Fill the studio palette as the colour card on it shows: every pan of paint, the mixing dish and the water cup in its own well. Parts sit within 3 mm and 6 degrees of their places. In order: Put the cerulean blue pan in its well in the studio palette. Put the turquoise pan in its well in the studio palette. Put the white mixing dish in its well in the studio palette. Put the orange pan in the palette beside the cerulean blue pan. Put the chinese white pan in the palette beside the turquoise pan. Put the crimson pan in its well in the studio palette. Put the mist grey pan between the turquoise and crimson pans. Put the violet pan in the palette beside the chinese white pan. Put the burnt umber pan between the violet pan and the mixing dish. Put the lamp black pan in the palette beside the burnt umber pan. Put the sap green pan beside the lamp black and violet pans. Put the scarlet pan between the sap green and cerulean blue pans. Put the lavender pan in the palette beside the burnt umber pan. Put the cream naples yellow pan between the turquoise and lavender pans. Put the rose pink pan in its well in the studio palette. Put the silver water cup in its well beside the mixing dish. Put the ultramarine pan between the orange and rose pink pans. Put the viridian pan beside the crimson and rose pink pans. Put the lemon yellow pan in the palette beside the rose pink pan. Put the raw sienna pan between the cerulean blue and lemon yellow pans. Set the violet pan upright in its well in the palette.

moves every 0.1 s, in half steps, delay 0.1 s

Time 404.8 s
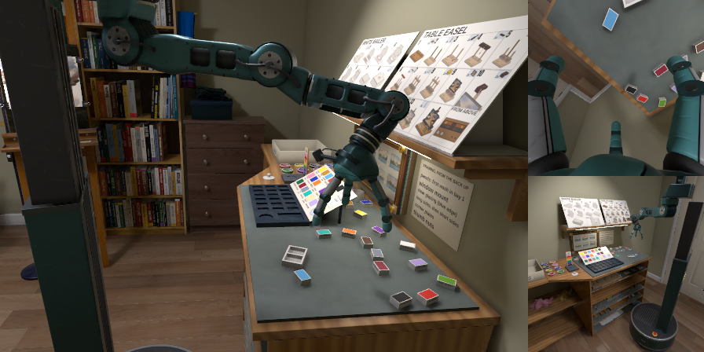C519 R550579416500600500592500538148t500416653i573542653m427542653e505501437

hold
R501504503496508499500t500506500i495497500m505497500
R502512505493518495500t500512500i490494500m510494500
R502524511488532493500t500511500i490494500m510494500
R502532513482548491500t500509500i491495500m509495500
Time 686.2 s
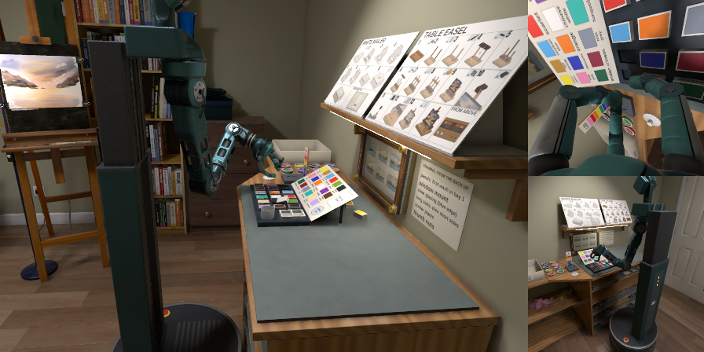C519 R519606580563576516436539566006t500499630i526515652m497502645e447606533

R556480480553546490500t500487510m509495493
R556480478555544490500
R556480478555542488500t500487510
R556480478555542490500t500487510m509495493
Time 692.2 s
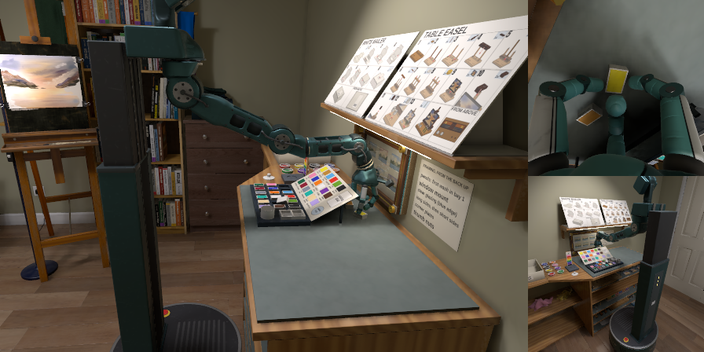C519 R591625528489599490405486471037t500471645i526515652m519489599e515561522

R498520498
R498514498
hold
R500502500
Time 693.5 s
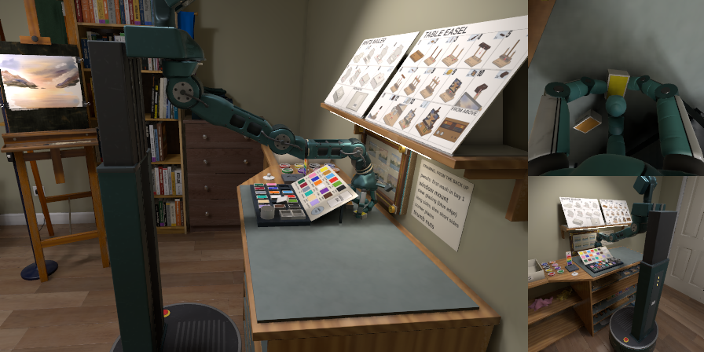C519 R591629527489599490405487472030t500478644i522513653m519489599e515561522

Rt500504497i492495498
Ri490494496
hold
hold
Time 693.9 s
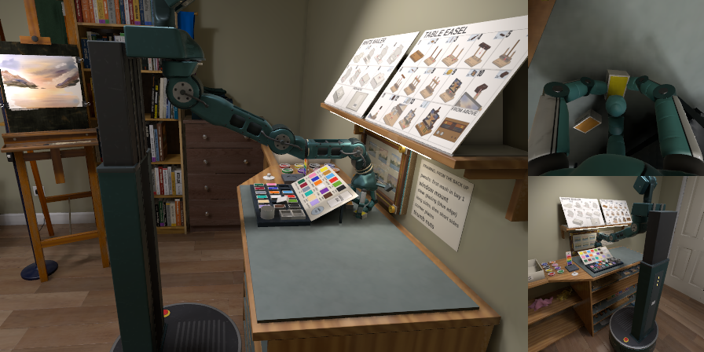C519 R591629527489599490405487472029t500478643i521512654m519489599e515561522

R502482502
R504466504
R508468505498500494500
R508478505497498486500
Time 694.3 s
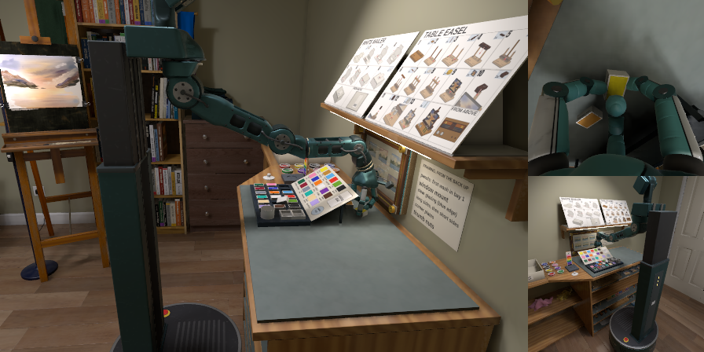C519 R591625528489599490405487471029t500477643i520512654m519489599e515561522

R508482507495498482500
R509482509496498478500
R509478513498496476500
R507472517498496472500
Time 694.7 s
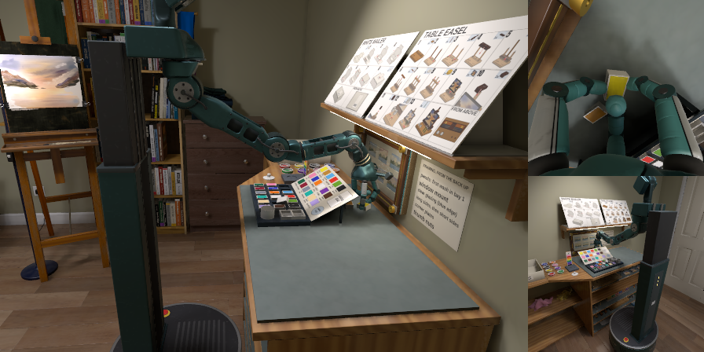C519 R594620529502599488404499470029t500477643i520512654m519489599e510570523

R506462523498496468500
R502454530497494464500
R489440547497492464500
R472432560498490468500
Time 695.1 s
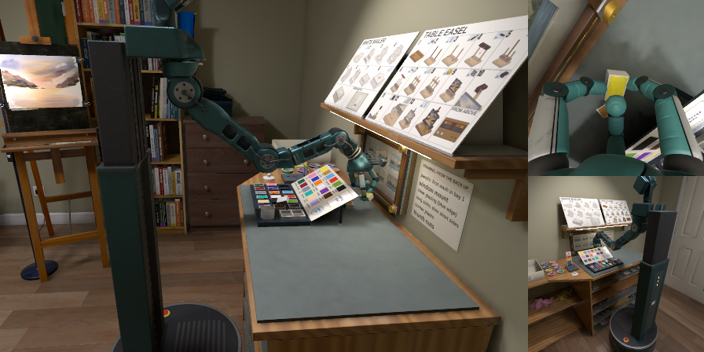C519 R595612534526596487408521467029t500477643i520512654m519489599e502580525

R449436571498488478500
R430446577497486490500
R420462574498486504500
R417478568497484514500
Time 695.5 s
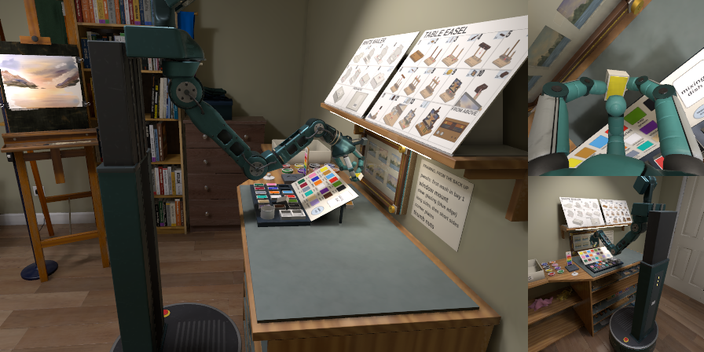C519 R586599549544589488416536458029t500477643i520512654m519489599e492588531

R409494568496482524500
R403504569496480532500
R399514569493476536500
R399522567493474536500
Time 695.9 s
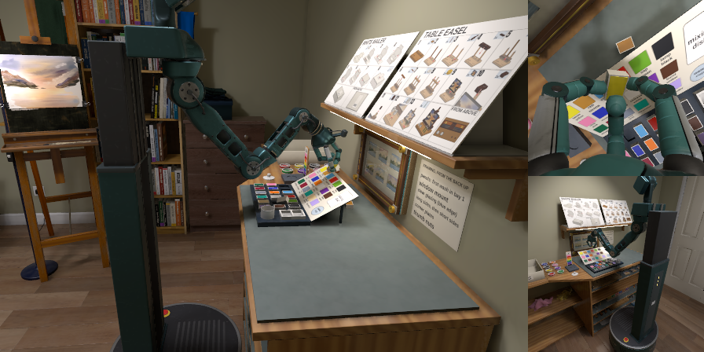C519 R566597564532594491418522447029t500477643i520512654m519489599e488589538

R397530563491470537500
R400536559489464537500
R402544557487458535500
R406552555486452533500
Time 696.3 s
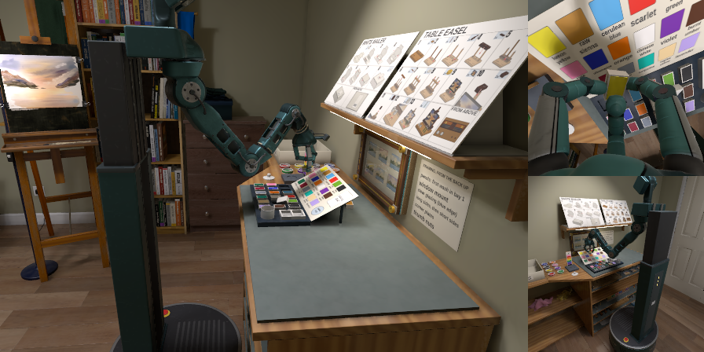C519 R543603578509599489430498429029t500477643i520512654m519489599e484589544

R420556546482446525500
R441554534483446517500
R464542521485458509500
R481528511490472501500
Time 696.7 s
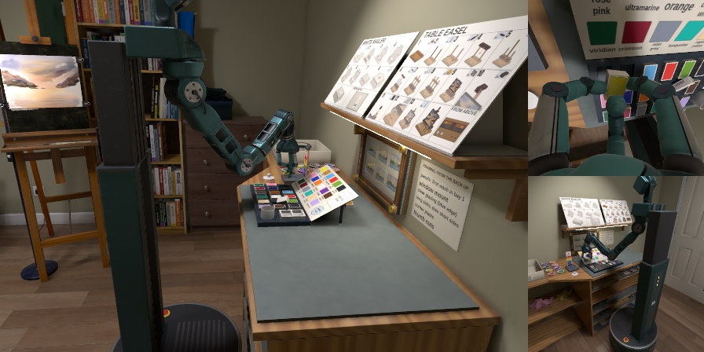C519 R525615587497597477464477409029t500477643i520512654m519489599e479591549

R494514504496484500500
hold
hold
hold
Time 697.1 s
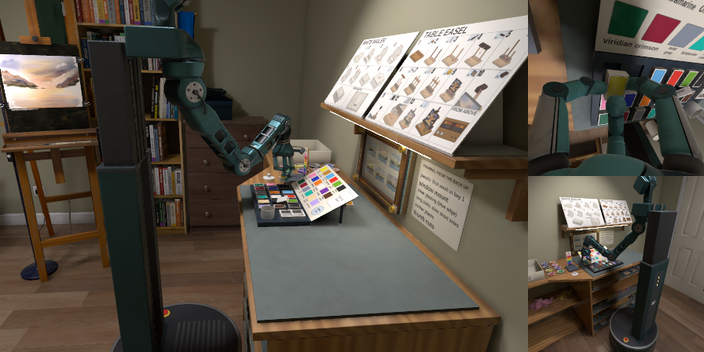C519 R523618589500596472477473407029t500477643i520512654m519489599e477591550

hold
R500502498508500501500
R500506496516498501500
R502508494518498501500
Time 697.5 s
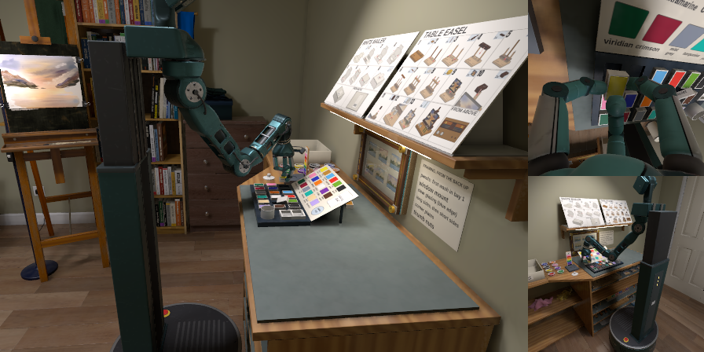C519 R523619589500597476477476406029t500477643i520512654m519489599e477592549

R502508496516498501500
R502510498510498501500
R500516500
R500518500
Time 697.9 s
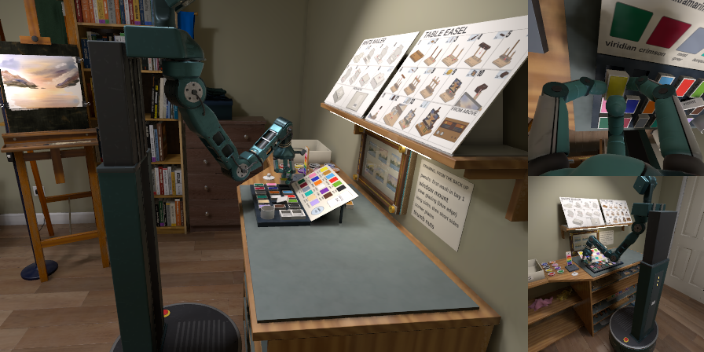C519 R524621588500599485479485403029t500477643i520512654m519489599e476594544

R500516500
R500510500
R500508500
R500506498498500498500
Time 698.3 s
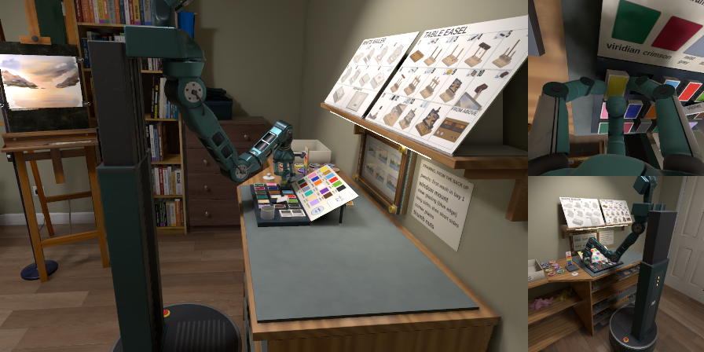C519 R524624588500599485479485403029t500477643i520512654m519489599e475595543

R500504498496500494500
R500504500493500489500
R498502504491500487500
hold
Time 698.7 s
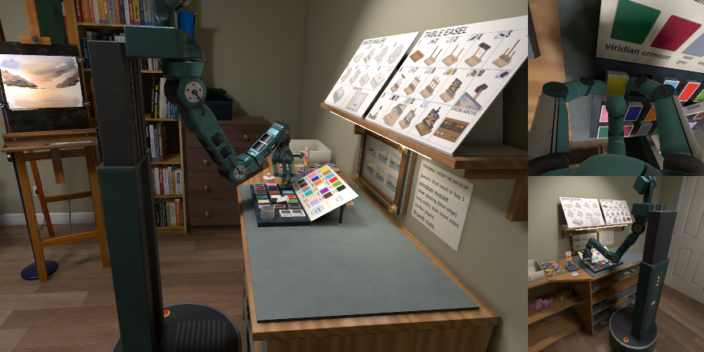C519 R524625588505598481478482404029t500477643i520512653m519489599e473596544

R500500500498500498500
R500500500
hold
Rt500496502i503502500
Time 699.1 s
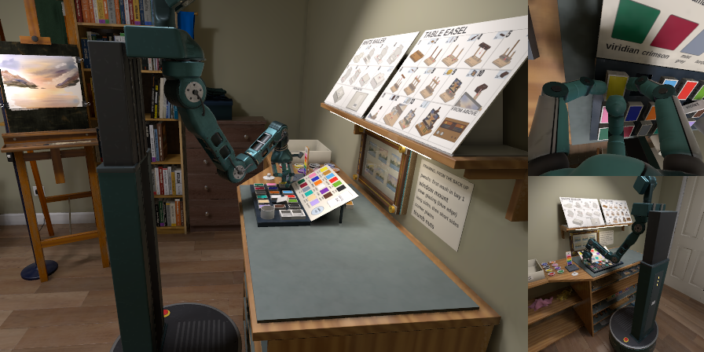C519 R524625588507598479478481404029t500477643i520512653m519489599e472596544

Rt500494502i505503499
Rt500492501
Rt500495500i504502499
Rt500500501i501500500
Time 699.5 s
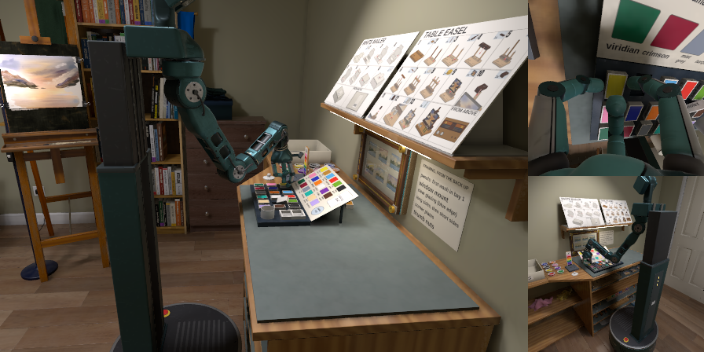C519 R524625588507598479478481404036t500470645i524514652m519489599e472596544

Rt500503500
Ri499499500
Rt500502500
hold
hold
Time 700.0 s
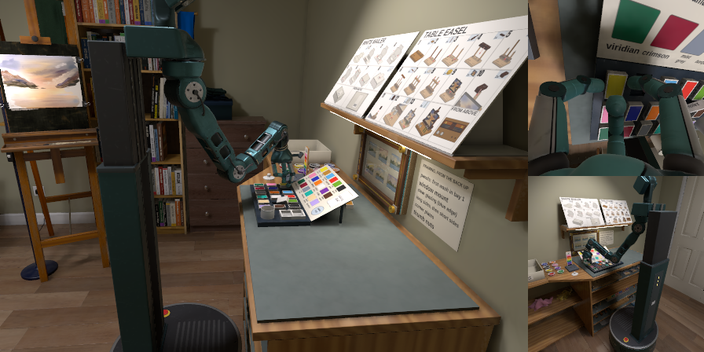C519 R524625588507598479478481404035t500473645i524514652m519489599e472596544

R500482500500498498500
R502468500500494496500
R504466498499484492500
R506474496497474488500
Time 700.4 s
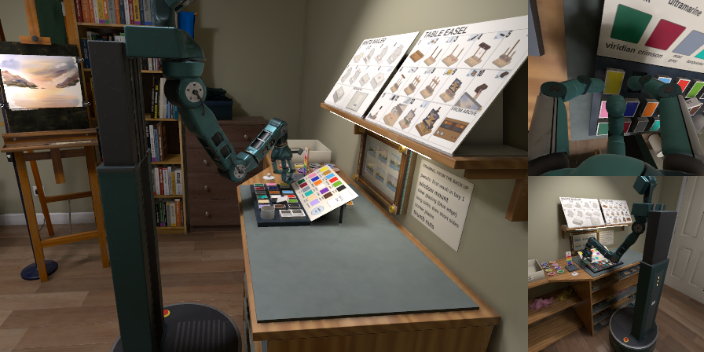C519 R524621588510597480481482404035t500473645i524514652m519489599e473596545

R506484498499480490500
hold
hold
hold
Rt500505504i507504500m497502509
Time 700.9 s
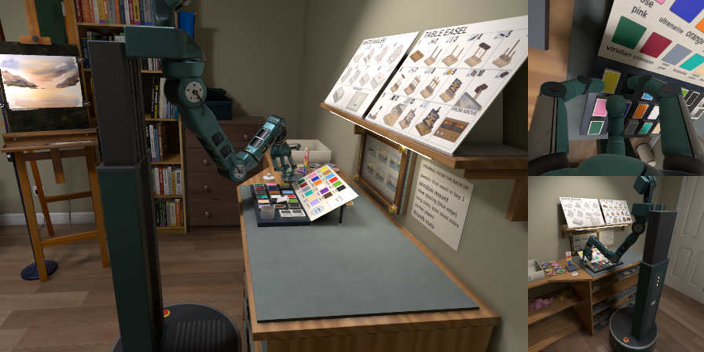C519 R525618588518596480491482402035t500473645i524514652m519489599e472596545

Rt500509501
Rt500514495i507504500m497502509
Rt500515494i505503500m496502509
Rt500514494m496503509
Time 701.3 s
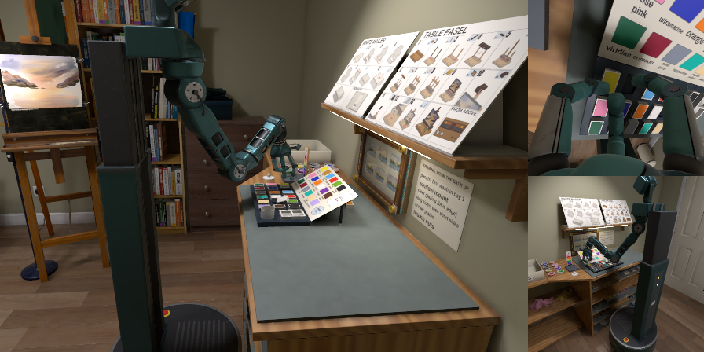C519 R525618588517597480491482402030t500484644i531518653m516491608e472596545

Rt500513493m495503509
Rt500513493m495503509
Rt500513492m495503509
Rt500512491m494503508
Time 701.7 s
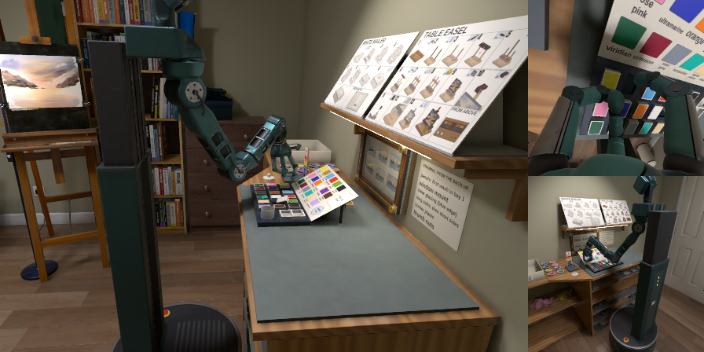C519 R525618588517597480491482402017t500500637i533519653m511494618e472596545

Rt500512491m494504508
Rt500512491m494504508
Rt500512490
Rt500512490m494504508
Rt500512490
Rm494504508
Rt500512490
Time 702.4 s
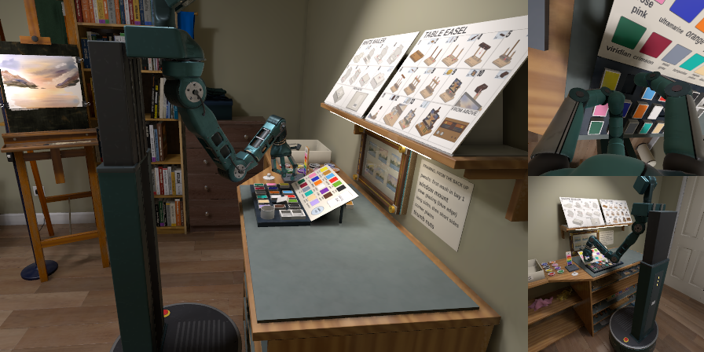C519 R525618588517597480491482402019t500505637i533519653m508495620e472596545

Rm494504508
Rt500512490
hold
Rt500512489m494504508
R502500498498498500500t500512489
R510496495496490494500
R523490492495478488500t500512489m494504508
R539486487489464479500
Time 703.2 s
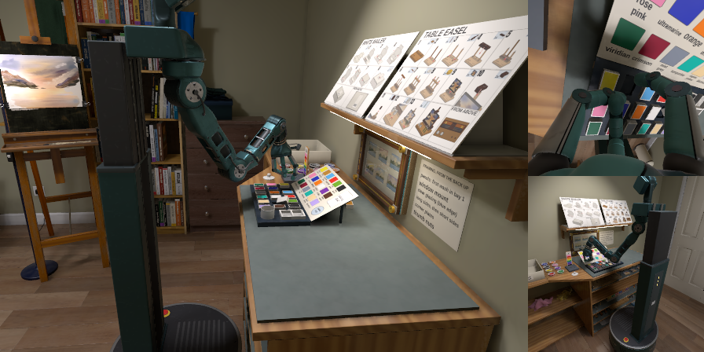C519 R526618587520596480493481402019t500507637i533519653m507496619e473596545

R553480484484452471500t500512489
R560476480478446468500
R562476480474444466500t500512489m494504508
R564474481472442466500
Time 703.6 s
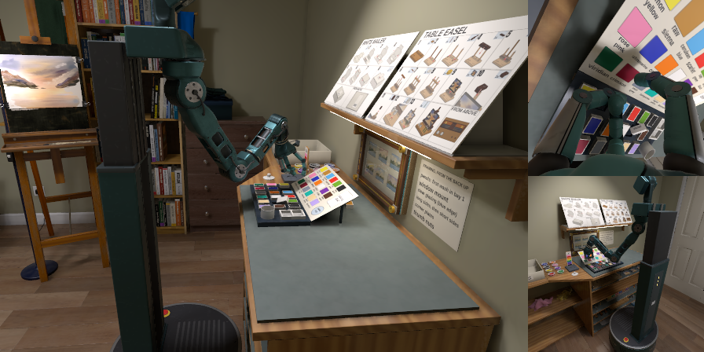C519 R537613584544587480520468407019t500508637i533519653m506496619e474595544

R564474481468444468500
R562474480464446469500t500512489
R559474482462446471500m494504508
R557474484460446471500
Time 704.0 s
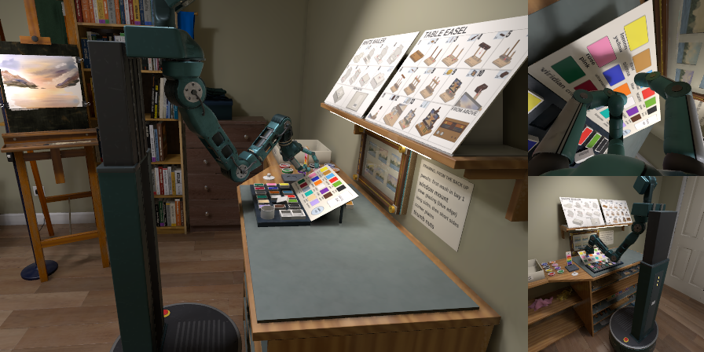C519 R552607580571569486544441432019t500508637i533519653m506497619e476595543

R555474482456448473500t500512489
R553476482452450476500m494504508
R551478486449452480500t500512489
R549480485449454484500
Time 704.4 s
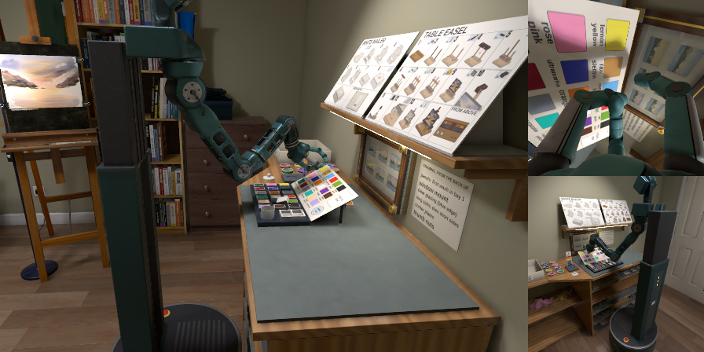C519 R564601576586551498549417475019t500509637i533519653m505497618e478594542

R547480485447454486500m494504508
R543480485445454490500t500512489
R541484485444456492500m494503508
R539486485444456494500t500512489m494503508
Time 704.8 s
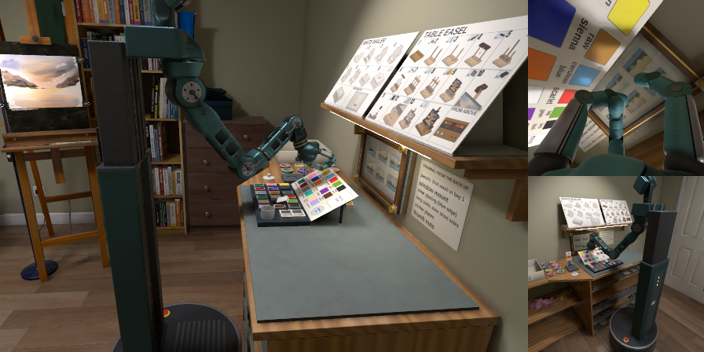C519 R575597573589544510540412525020t500510637i533519653m505497618e483591542

R537488485442456496500
R535490484442456498500m494503508
R533492484442458500500m494503508
R533492484442458500500t500512489
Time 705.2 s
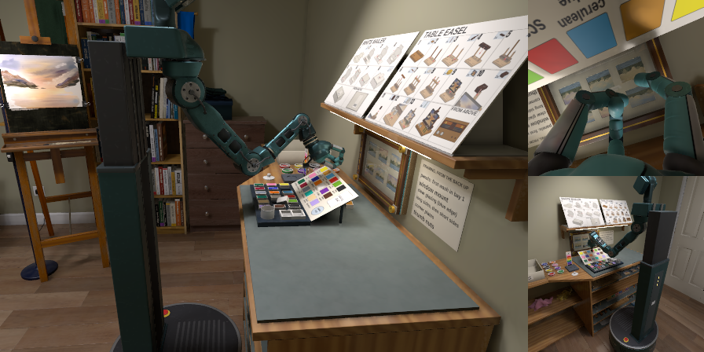C519 R583594570586547520521432570020t500511636i533519653m504498617e487588542

R531496484442458502500m494503508
R529498482442456502500t500512488m494503507
R527498482444456504500
R525500482444456504500
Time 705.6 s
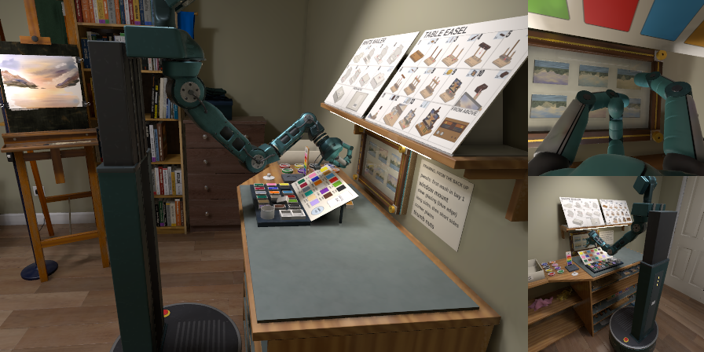C519 R590594566578558524494469595020t500512636i533519653m504498616e492585542

R523504484446456504500t500512488m494503507
R521508483445456506500
R519508481447458506500
R517510481449458506500t500511488m495503507
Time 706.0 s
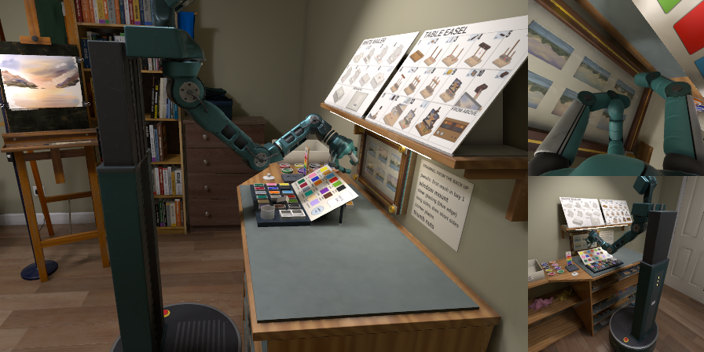C519 R595595562568571521463508592021t500514634i533519653m503498614e495582541

R515514481449456508500t500511488
R516516479449456510500t500511488m495503507
R514520479451456511500t500511488
R512526479453454513500t500511488m495503507
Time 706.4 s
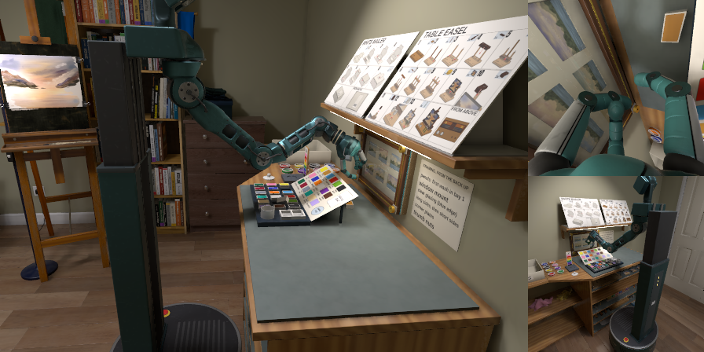C519 R598598558557581512435536567021t500515633i533519653m502499613e497581539

R510532477455454517500t500511488
R506540476456454521500t500511488m495503507
R502550476462458527500t500511488
R494556477475468534500m495503507
